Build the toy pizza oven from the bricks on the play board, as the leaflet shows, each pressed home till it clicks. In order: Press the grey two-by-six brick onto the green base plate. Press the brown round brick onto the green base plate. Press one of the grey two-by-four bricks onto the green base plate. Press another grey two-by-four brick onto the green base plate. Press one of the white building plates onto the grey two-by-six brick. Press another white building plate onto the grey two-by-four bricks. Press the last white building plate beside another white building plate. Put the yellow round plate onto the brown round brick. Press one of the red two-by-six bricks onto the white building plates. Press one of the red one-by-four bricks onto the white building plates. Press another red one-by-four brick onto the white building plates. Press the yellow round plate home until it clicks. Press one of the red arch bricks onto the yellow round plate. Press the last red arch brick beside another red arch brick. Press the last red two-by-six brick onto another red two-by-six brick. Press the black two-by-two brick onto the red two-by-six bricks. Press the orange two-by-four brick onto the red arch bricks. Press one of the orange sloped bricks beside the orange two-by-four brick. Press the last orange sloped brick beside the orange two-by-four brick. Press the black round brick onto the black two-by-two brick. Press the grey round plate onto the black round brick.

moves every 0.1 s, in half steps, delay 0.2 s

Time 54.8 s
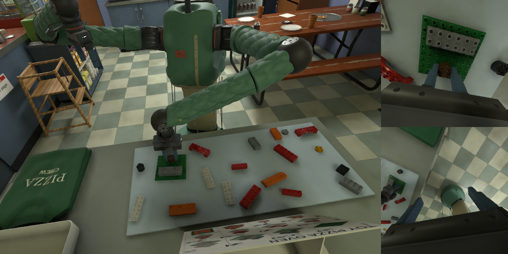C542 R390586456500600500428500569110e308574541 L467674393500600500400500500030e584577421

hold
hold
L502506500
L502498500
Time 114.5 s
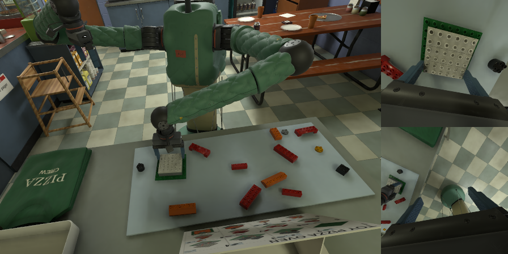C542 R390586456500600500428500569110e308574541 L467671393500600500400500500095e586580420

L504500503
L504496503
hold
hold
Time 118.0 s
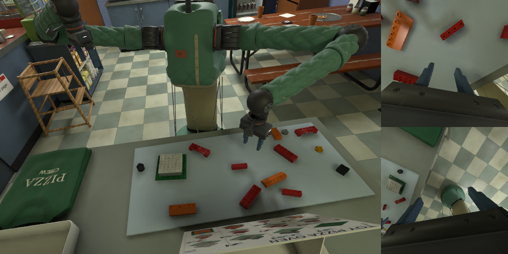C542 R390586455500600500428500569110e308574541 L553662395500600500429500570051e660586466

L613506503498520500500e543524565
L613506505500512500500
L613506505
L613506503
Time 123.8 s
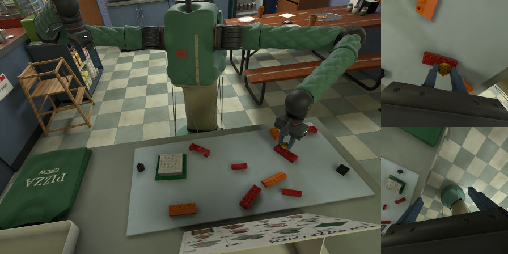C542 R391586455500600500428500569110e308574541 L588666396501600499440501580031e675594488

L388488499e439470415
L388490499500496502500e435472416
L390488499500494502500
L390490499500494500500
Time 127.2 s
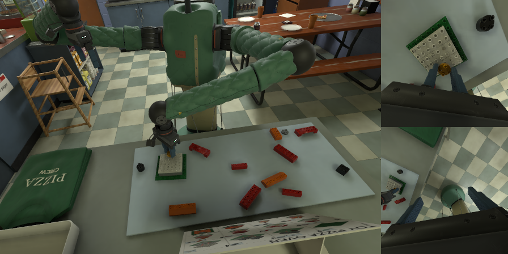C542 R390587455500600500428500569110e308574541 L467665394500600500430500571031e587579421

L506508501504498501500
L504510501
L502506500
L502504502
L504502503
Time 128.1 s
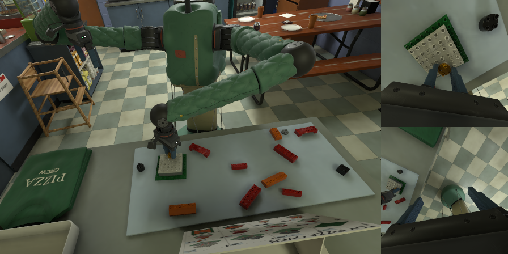C542 R390587456500600500428500569110e308574541 L468667393499600502429498570031e588581421

L502520500
L502522500
hold
hold
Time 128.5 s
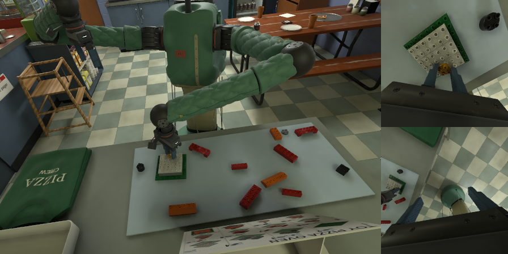C542 R390586456500600500428500569110e308574541 L468668394500600502429499570031e588581421

L502512500
L502502500e490500498
Le491504496
hold
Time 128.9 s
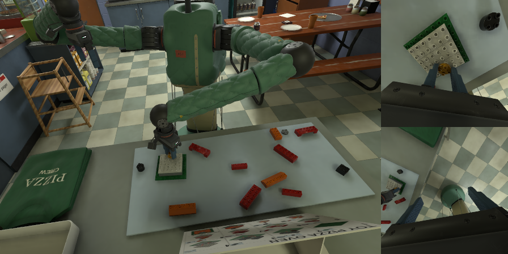C542 R390587455500600500428500569110e308574541 L468668394500600502429499570031e587581421

L504500503
hold
hold
L502508502
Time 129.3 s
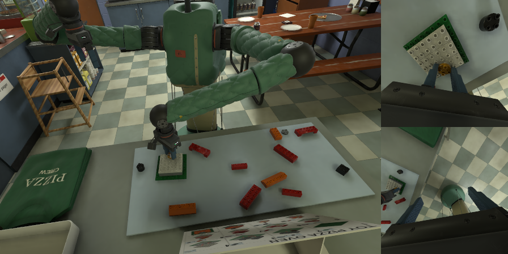C542 R390587455500600500428500569110e308573541 L468668393500600502429499570031e587581421

L502516502
L504522503
L504526503
L504526503
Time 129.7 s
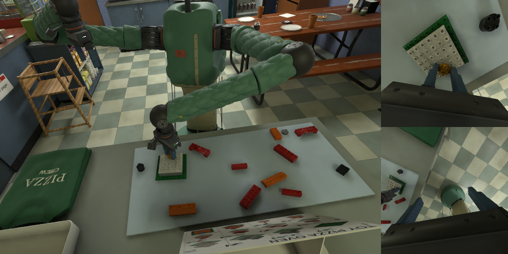C542 R390586456500600500428500569110e308573541 L467669393500600501429499570031e587581420

L504524503
L504512503
L506498503
L506496503
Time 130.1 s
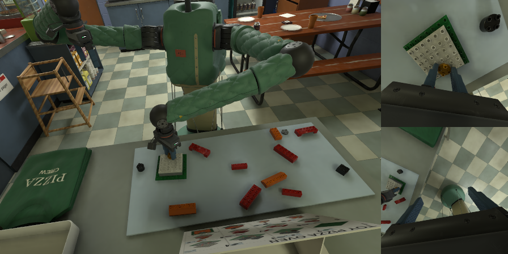C542 R390586456500600500428500569110e308573541 L467669393500600501429500570031e587581420

Le492502499
L503496505
hold
hold
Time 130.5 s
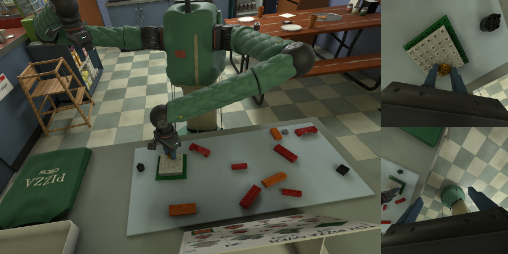C542 R390587455500600500428500569110e308574541 L468669393500600501429499570031e587581421

hold
L502496500500500500510
hold
hold
L502498502
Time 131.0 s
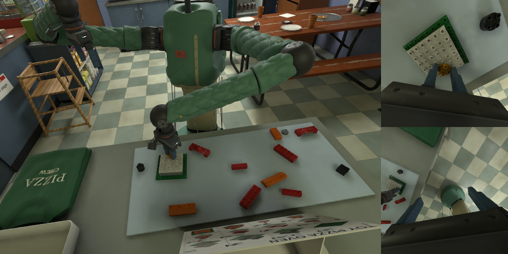C542 R390586455500600500428500569110e308574541 L468668393500600502429499570037e587580421

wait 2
L511482496
L523468488
L546468474
L567478460500500500509e542500512
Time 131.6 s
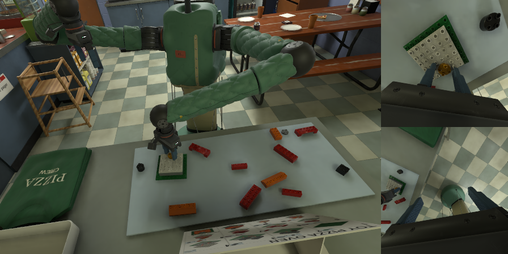C542 R390586455500600500428500569110e308574541 L468668393500600502429499570041e588580421

L583486449e550508514
L592490444e554510516
L594498445e550516516
L592500444498500500500e548512517
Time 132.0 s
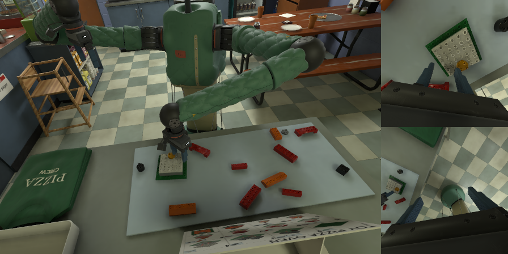C542 R390586455500600500428500569110e308574541 L480662385500600502429499570050e598579424

L590500442e544514516
L592500442e542516516
L594504443e538516515
L594504445498498500500
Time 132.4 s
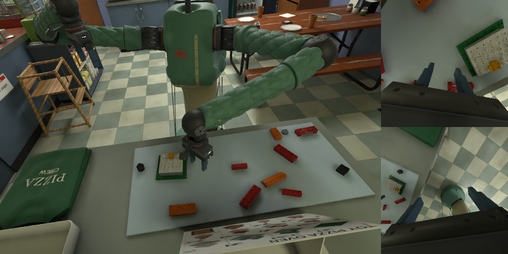C542 R390586455500600500428500569110e308574542 L497663375500600501429499571050e610580429

L594506443
L592508442e526520511
L592512442e519518508
L588512445e513520505
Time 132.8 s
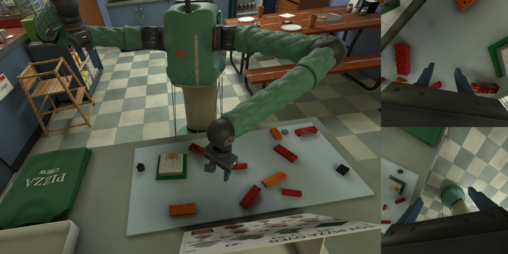C542 R390586455500600500428500569110e308574542 L519664361500600501429499570050e620583433

L578514454e508520501
L562514463
L539510477
L523510486
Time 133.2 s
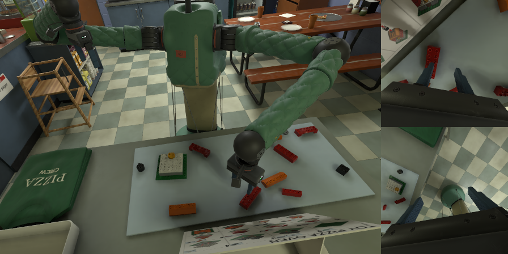C542 R390587455500600500428500569110e308574542 L537667349500600501428499570050e626586436

L511506496
L506504499
hold
hold
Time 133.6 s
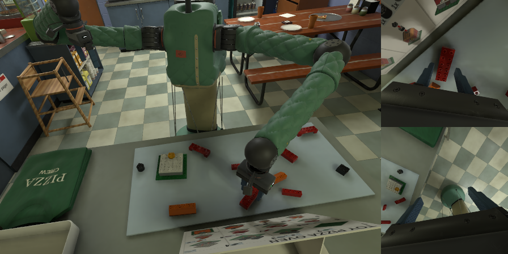C542 R390586455500600500428500569110e308574542 L542670345500600501429500570050e627588437

hold
hold
L500496502
L498496502
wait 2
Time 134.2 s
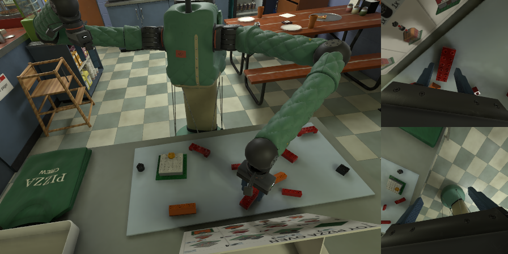C542 R390586455500600500428500569110e308574542 L542670345500600500428500570050e627588437

L502498502
hold
L502498502
L502506502
L501516504
L501522504
L502522502
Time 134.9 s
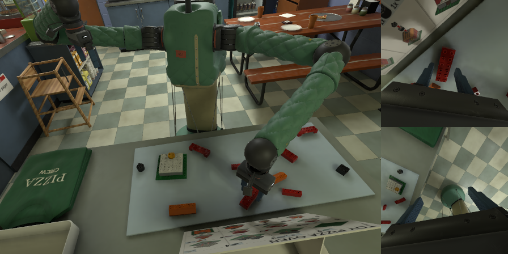C542 R390586455500600500428500569110e308574542 L542670345500600500428500570050e627588437

L502514502
L502508502
L502502502
hold
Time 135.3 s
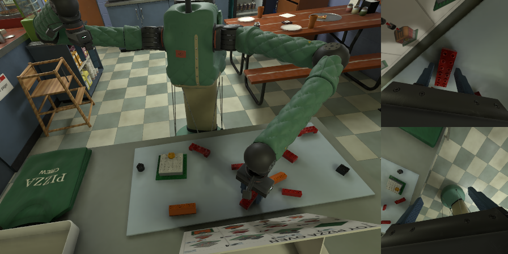C542 R390586455500600500428500569110e308574542 L542675346500600500428500570050e627590436

L500498502498500502460
L500498502498500502460
L502498502500500500460
L502496502500500500467
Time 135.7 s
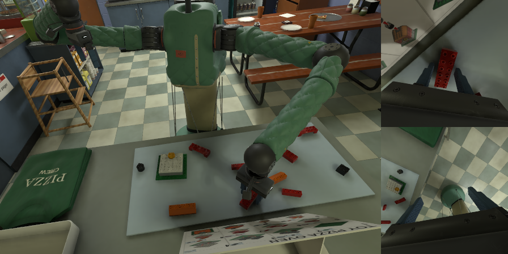C542 R390586455500600500428500569110e308574542 L542676346500600500428500570050e627591436

hold
hold
hold
hold
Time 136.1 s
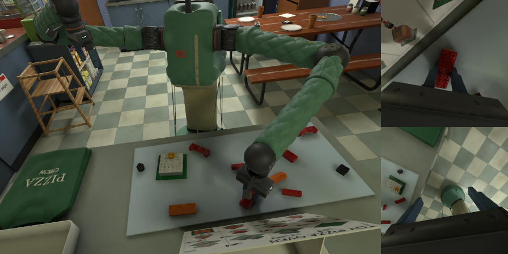C542 R390586455500600500428500569110e308574542 L542676346500600500428500570030e627591436

hold
L489484506500502500500e480494488
L473470513500506500500e476484487
L446462524500518500500
L428466535500528500500
L411472542500534498500
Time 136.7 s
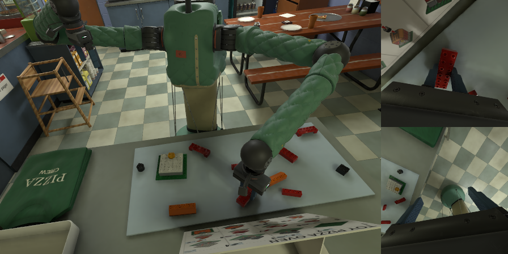C542 R390586455500600500428500569110e308574542 L539673347499600499431500572030e626588436

L406476543500536498500e443492469
L400478546502538500500e437490468
L397480548502538500500e437490470
L402484546500538500500e435498469
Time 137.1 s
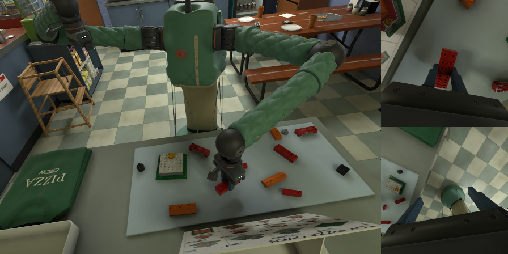C542 R390586455500600500428500569110e308574542 L520667355500600500451500587030e620586432

L400484546500538502500e431500468
L400486546500538502500e430502470
L400486546500538500500e422506469
L400490546500534500500e420504471
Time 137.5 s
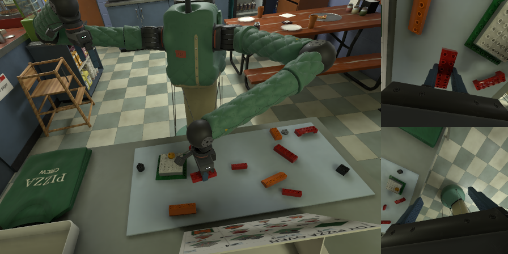C542 R390586455500600500428500569110e308574542 L498664365500600500476500597030e608583427

L404492545500528500500e418506472
L417494539500518502500e431504479
L433498532
L457498520
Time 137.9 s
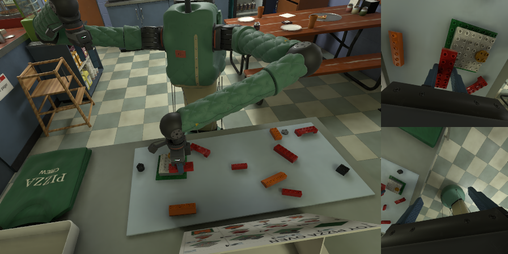C542 R390587455500600500428500569110e308574541 L480663373501600500497500600030e594582422

L473500515
L488500508
L497500506
L502500502
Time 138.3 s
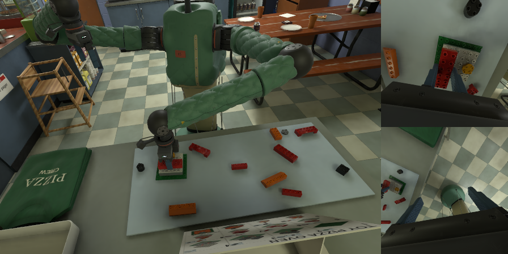C542 R390587455500600500428500569110e308574541 L469663378500600500501500600030e586582420

hold
hold
hold
hold
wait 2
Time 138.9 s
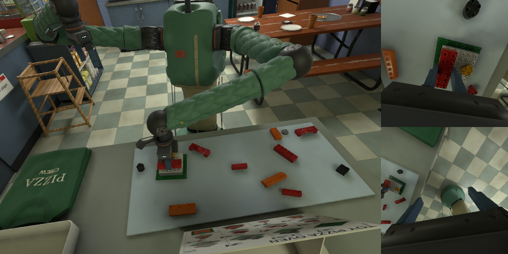C542 R390587455500600500428500569110e308574541 L468664378500600500500500600030e586582420

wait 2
L502508500
L502518500
L502518500
L502508500
L502504502
L504504503
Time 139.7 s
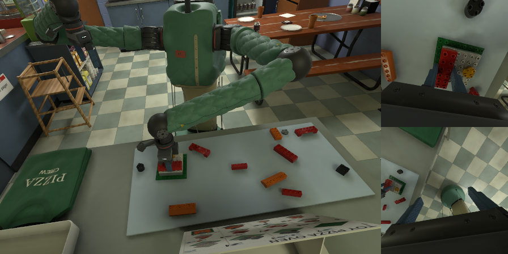C542 R390587455500600500428500569110e308574541 L468667378500600500500500600030e585584420

hold
hold
L501502504
L501500506
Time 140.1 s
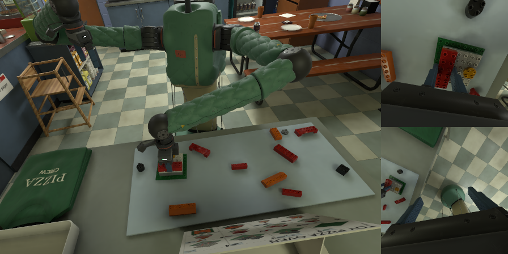C542 R390587456500600500428500569110e308574541 L468667378499600500500500600030e586585420

hold
L503500505
L503500505
L503502505
hold
L502502502
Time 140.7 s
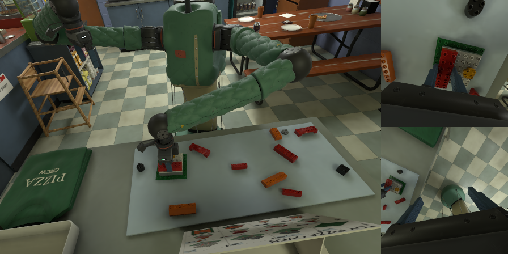C542 R390587455500600500428500569110e308574541 L468667378500600500500500600030e586585420

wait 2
L504512503e487512495
L504522503e485512495
L504530503
L504538503
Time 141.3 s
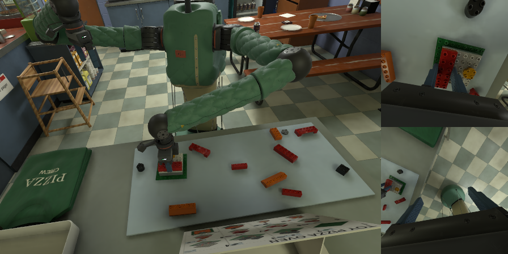C542 R390586456500600500428500569110e308574541 L468668378499600500500500600030e585585420

L502538502
L504530503
L504516503
L504500503
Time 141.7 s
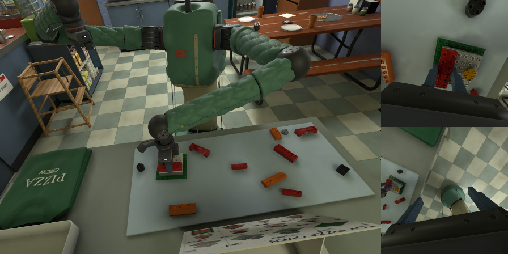C542 R390586456500600500428500569110e308574541 L468668378500600500500500600030e585585419

L504498503
L504496503
hold
hold
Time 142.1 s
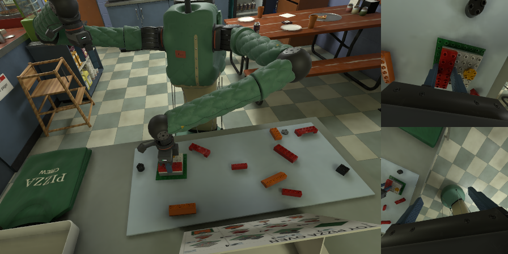C542 R390587455500600500428500569110e308574541 L468668378500600500500500600030e585585419

hold
hold
L502496502500500500511
hold
hold
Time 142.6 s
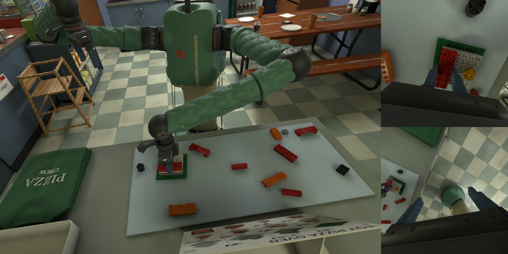C542 R390586455500600500428500569110e308574541 L468668378500600500500500600030e586585420

hold
hold
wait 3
L504480503
L510462502
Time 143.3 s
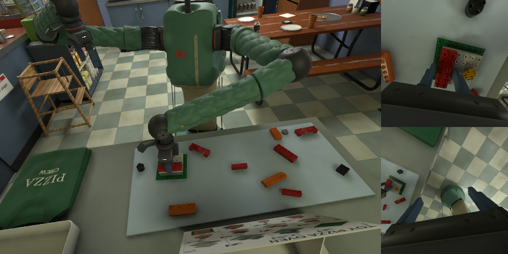C542 R390586455500600500428500569110e308574541 L468668378500600500500500600041e585585420

L536456501e523482508
L565466502500498500500
L591480503
L601494503500498500493
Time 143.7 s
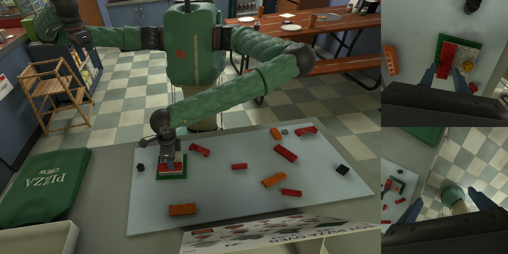C542 R390587455500600500428500569110e308574541 L473662378500600500500500600041e589582421

L603504503500498500500e576510527
L605508504502496500500e572510528
L601508503e570512530
L605512504e569518532
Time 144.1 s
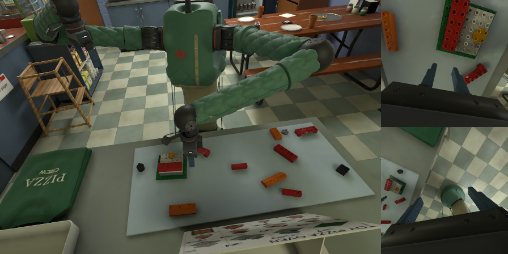C542 R390586455500600500428500569110e308574541 L493661378499600499499501600034e606581427

L603514503500498498500e565518533
L603514503e568518537
L601514503e566518539
L601516503e564516541
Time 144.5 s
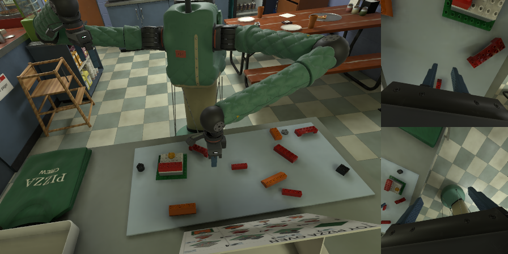C542 R390587456500600500428500569110e308574542 L512664379500600500497500600034e623583435

L585516502
L569514503
L544512502500500500500
L526508501
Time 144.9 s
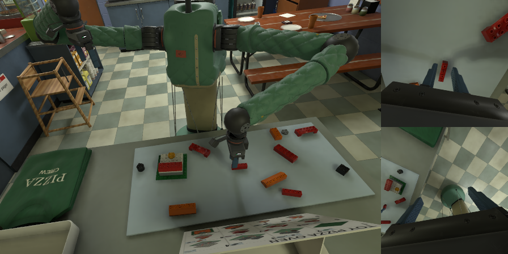C542 R390586456500600500428500569110e308574542 L533668379500600500497500600034e638586444

L514506503
hold
L502500502
hold
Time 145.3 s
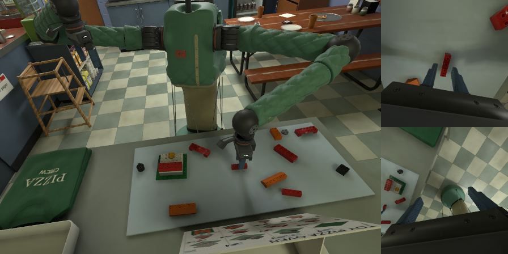C542 R390586455500600500428500569110e308574541 L539670379500600500496500600034e642588448

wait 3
L500496502
L498496502
hold
L500498502
hold
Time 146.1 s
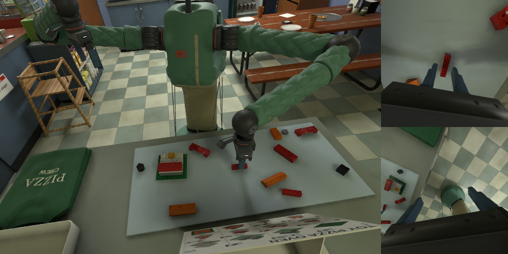C542 R390586455500600500428500569110e308574541 L538670379500600500496500600034e642588448

hold
L501506504
L503516507498498500500
L503522505
L502520502
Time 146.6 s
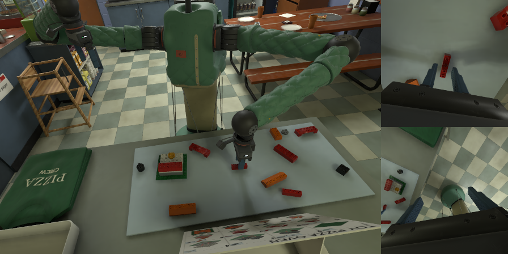C542 R390586455500600500428500569110e308574541 L538671380500600500496500600034e642588448

L500516502e490506490
L500510502e488502490
hold
hold
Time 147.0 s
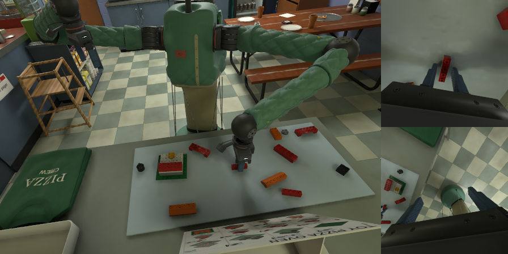C542 R390586455500600500428500569110e308574541 L538676380500600500496500600034e642590447

L502496502
L502498502500498500466
hold
hold
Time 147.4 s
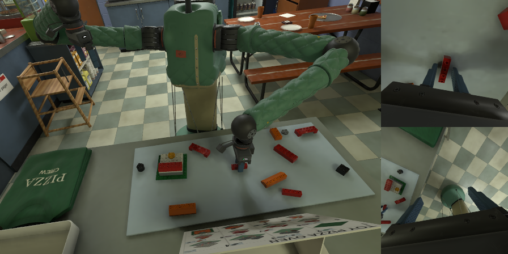C542 R390586455500600500428500569110e308574541 L538676380500600500495500600034e642590447

hold
hold
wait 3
L491484502500498500500
L478470506500492500500
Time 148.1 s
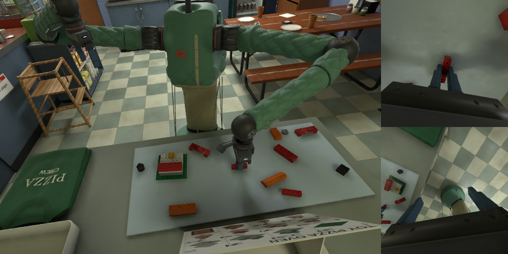C542 R390586455500600500428500569110e308574541 L538676380500600500495500600014e642590447

L462464507500482500500
L451468509500474500500
L441470509500468500500e453484467
L435472510500464502500e449480466
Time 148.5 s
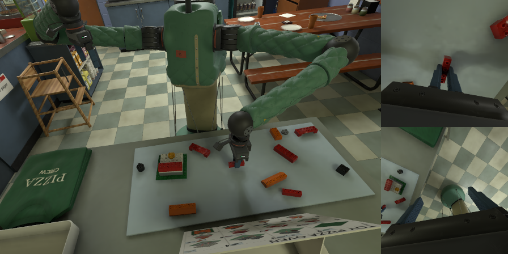C542 R390586455500600500428500569110e308574541 L534672380500600500488500599014e639588445

L431472511500460502500
L433476512500462500500
L431476511500462500500
L431478511500462500500
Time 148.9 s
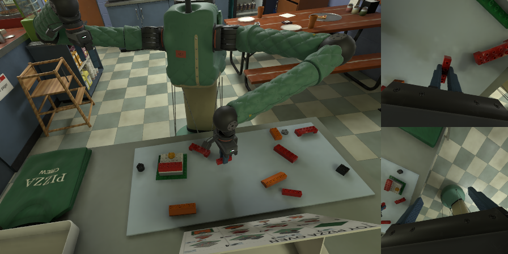C542 R390587455500600500428500569110e308574541 L521667382500600500464500593014e631584440

L433480512500462502500e437490466
L433482512500462502500e435486467
L433482512500462502500e437486470
L433484512500462500500
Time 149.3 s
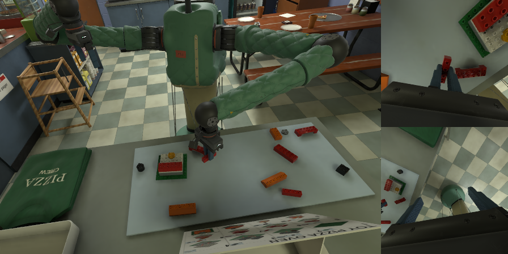C542 R390587455500600500428500569110e308574541 L506662384500600500439500579014e620581434

L431484511500462500500
L431486511500462500500
L431488511500462502500e432492475
L431488511500462502500
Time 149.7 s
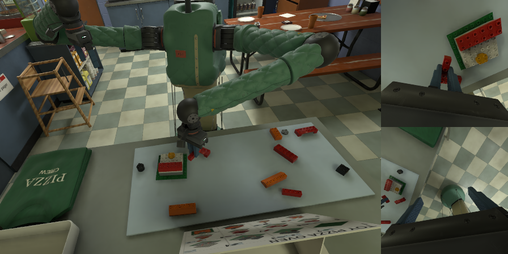C542 R390587456500600500428500569110e308574542 L491659386500600500420500560014e608578428

L431488511500462502500
L431492511500462500500
L431496511500462500500e423496479
L431500511500464500500
